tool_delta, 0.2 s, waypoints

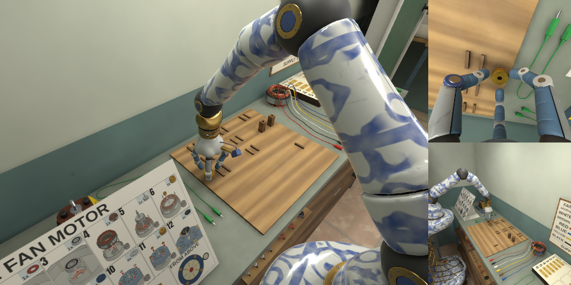R -13 577 535, -1 100 0, -88 -1 -48, 42, tips 0 -29 146, 25 14 147, -25 15 147. Base. Camera 632, 0 65 76, 100 0 0

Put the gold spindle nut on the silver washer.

R501500513499500501499t500500500i500500500m501500500 B500501500
